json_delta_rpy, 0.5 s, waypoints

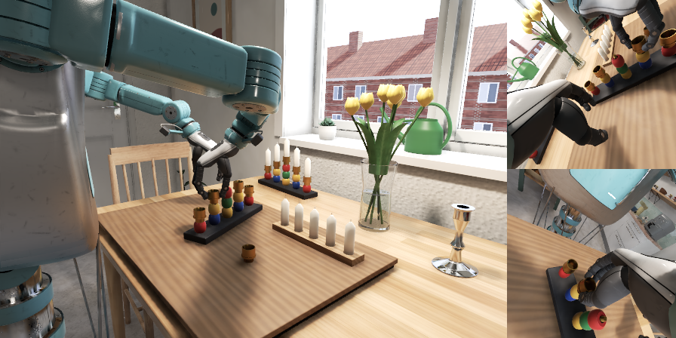R 432 -11 126, 0 -1 -100, -84 54 0, 26, tips 15 26 125, 24 68 125, 6 67 126. L 519 160 124, 0 0 -100, -64 76 0, 52, tips 15 -13 124, 24 -80 126, 6 -80 125. Base. Camera 19 -706 374, 60 77 -23, 79 -62 0

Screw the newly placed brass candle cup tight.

{"right": {"position": {"x": -0.5, "y": -0.5, "z": -0.9}, "rotation": {"roll": -0.1, "pitch": 0.0, "yaw": -29.0}, "grip": 0.07, "thumb": {"thumb_x": 1.6, "thumb_y": 20.6, "thumb_z": -6.9}, "index": {"index_x": -1.0, "index_y": -8.4, "index_z": -2.2}, "middle": {"middle_x": 0.0, "middle_y": -9.3, "middle_z": -4.0}}, "left": {"position": {"x": 0.0, "y": 0.1, "z": -0.1}, "thumb": {"thumb_x": 0.1, "thumb_y": 0.1, "thumb_z": 0.0}, "index": {"index_x": 0.0, "index_y": -0.6, "index_z": -0.6}, "middle": {"middle_x": 0.1, "middle_y": -0.2, "middle_z": 0.0}}, "base": {"forward": -0.1, "left": 0.0, "turn_left": 0.0}}
